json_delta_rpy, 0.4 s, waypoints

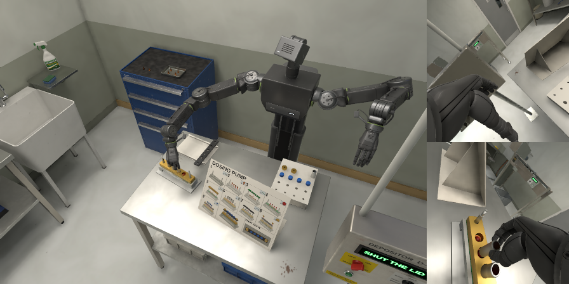R 622 -400 1024, -1 0 -100, 79 61 -1, 15, tips 12 27 104, 20 54 104, 5 54 105, -9 36 47, -18 35 43. L 391 412 1303, 0 0 -100, -100 0 0, 81, tips 13 10 103, 18 -89 104, 3 -90 105, -11 -90 102, -24 -88 86. Base. Camera 1322 306 2197, -58 -38 -72, -50 87 -5

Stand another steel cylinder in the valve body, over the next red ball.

{"right": {"position": {"x": 0.9, "y": 2.2, "z": 0.1}, "grip": 0.00, "thumb": {"thumb_x": 0.7, "thumb_y": 11.8, "thumb_z": -3.9}, "index": {"index_x": -0.8, "index_y": -4.9, "index_z": -1.5}, "middle": {"middle_x": -0.1, "middle_y": -4.8, "middle_z": -1.6}, "ring": {"ring_x": -0.2, "ring_y": 0.2, "ring_z": -0.3}, "little": {"little_x": 0.3, "little_y": 0.0, "little_z": 0.0}}, "left": {"position": {"x": 0.0, "y": 0.1, "z": -0.1}}, "base": {"forward": 0.0, "left": -0.1, "turn_left": 0.0}}
